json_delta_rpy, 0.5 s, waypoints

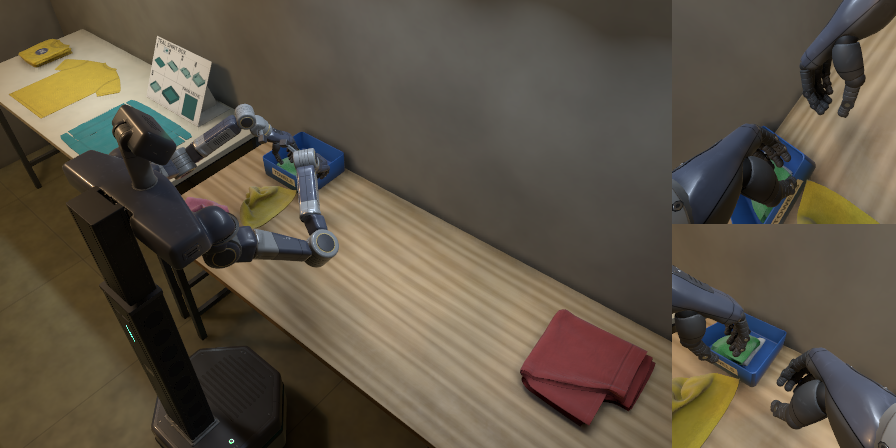R 600 -14 1003, -5 40 -91, 99 12 0, 20, tips 15 29 125, 21 64 126, 4 65 125, -13 65 122, -27 67 110. L 612 110 1003, -2 -3 -100, -89 46 0, 21, tips 15 -29 124, 21 -65 125, 4 -65 125, -12 -65 122, -27 -67 109. Base. Camera -460 -1228 2305, 50 52 -69, 68 -73 -6

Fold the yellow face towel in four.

{"right": {"position": {"x": -85.1, "y": 29.9, "z": -40.0}, "rotation": {"roll": -10.8, "pitch": -2.7, "yaw": 32.2}, "grip": 0.49, "thumb": {"thumb_x": 0.0, "thumb_y": -13.1, "thumb_z": 0.0}, "index": {"index_x": 0.0, "index_y": 13.3, "index_z": 0.0}, "middle": {"middle_x": 0.0, "middle_y": 13.1, "middle_z": 0.0}, "ring": {"ring_x": 0.0, "ring_y": 12.9, "ring_z": 0.1}, "little": {"little_x": 0.0, "little_y": 12.7, "little_z": -0.5}}, "left": {"position": {"x": -10.3, "y": 4.7, "z": -25.9}, "rotation": {"roll": 0.5, "pitch": -0.8, "yaw": -22.7}, "grip": 0.48, "thumb": {"thumb_x": 0.0, "thumb_y": 12.2, "thumb_z": 0.0}, "index": {"index_x": 0.0, "index_y": -11.7, "index_z": 0.0}, "middle": {"middle_x": 0.0, "middle_y": -12.7, "middle_z": 0.0}, "ring": {"ring_x": 0.0, "ring_y": -13.1, "ring_z": 0.1}, "little": {"little_x": 0.0, "little_y": -12.8, "little_z": 0.0}}}
